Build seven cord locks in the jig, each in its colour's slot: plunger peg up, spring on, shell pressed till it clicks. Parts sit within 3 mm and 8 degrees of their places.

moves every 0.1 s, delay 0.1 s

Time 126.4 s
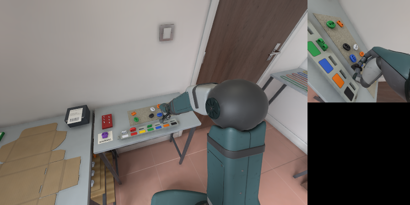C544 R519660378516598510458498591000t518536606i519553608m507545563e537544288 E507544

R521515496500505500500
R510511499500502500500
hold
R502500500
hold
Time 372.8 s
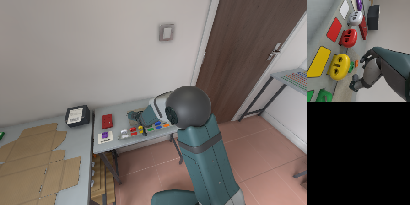C544 R471664381520573565404500529029t516516607i516577608m506544574e517553295 E507544

hold
hold
hold
R500508501
R500515501
R500517501
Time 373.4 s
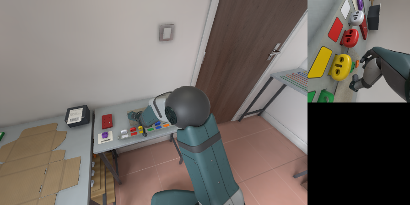C544 R471666382520573565404500529029t516516607i516577608m506544574e516554296 E507544

R500513500
R500508500
hold
hold
hold
Rt501505500i501495500
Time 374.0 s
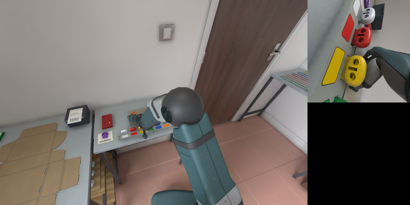C544 R471671382520573565404500529029t516516607i516577608m506544574e514557299 E507544

hold
Rt501506500i501495500
Ri500495500
Rt500498499i500499499
Rt499500499i500497499m500500498
R500496500t500501499m500500497
